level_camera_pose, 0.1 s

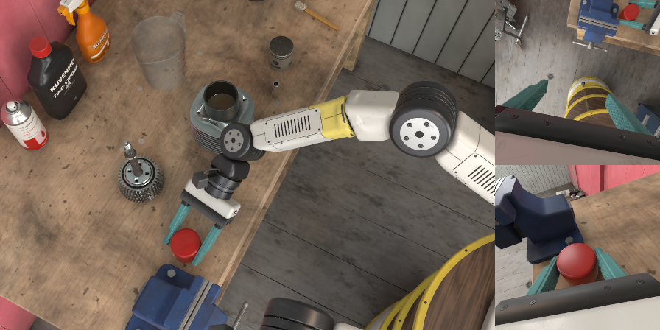R -125 1250 348, -48 57 -67, -81 0 58, 64. L 50 904 81, 0 100 0, 45 0 89, 110. Camera 2155, 1 92 39, 100 -1 0
R469812337452557433419500558064 L513726270500600500545500589110

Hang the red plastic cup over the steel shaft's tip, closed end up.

R469810337452557433419500558063
